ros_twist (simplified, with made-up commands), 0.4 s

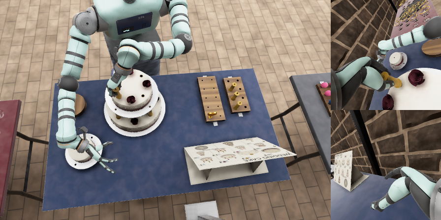R 704 -307 163, 4 86 -50, 100 -4 0, 81, tips 13 -1 104, 18 79 105, 3 128 86. L 497 -203 315, 0 0 -100, -50 87 0, 12, tips 13 -26 104, 17 -51 106, 4 -51 105. Base. Camera 960 -204 1117, -35 19 -92, 37 93 5

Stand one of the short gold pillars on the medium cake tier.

right_twist: {linear: {x: 0.000, y: 0.000, z: 0.000}, angular: {x: 0.00, y: 0.00, z: 0.00}}
right_gripper: {position: 0.081}
right_thumb: {thumb_x: 0.000, thumb_y: 0.000, thumb_z: 0.000}
right_index: {index_x: 0.000, index_y: 0.000, index_z: 0.000}
right_middle: {middle_x: 0.000, middle_y: 0.000, middle_z: 0.000}
left_twist: {linear: {x: 0.001, y: 0.000, z: -0.031}, angular: {x: 0.00, y: 0.00, z: 0.00}}
left_gripper: {position: 0.000}
left_thumb: {thumb_x: 0.000, thumb_y: 0.000, thumb_z: 0.000}
left_index: {index_x: 0.000, index_y: 0.000, index_z: 0.000}
left_middle: {middle_x: 0.000, middle_y: 0.000, middle_z: 0.000}
cmd_vel: {linear: {x: 0.000, y: 0.000}, angular: {z: 0.000}}
